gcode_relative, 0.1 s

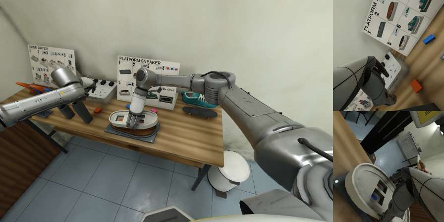R 614 43 92, 20 31 -93, -94 33 -9, 102, tips 9 -11 133, 25 111 135, 6 105 135, -11 104 131. L 817 297 141, 22 37 -90, -86 51 0, 35, tips 13 -15 134, 16 -86 135, 7 -47 80, -11 -44 71. Base. Camera 136 -17 631, 67 -16 -73, -23 -97 0

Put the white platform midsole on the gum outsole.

T1 G91 G1 X0.8 Y4.8 Z-1.0 A0.5 B1.0 C-2.5 S87.0
T2 G91 G1 X0.0 Y0.0 Z0.0 A0.0 B0.0 C0.0 S35.1
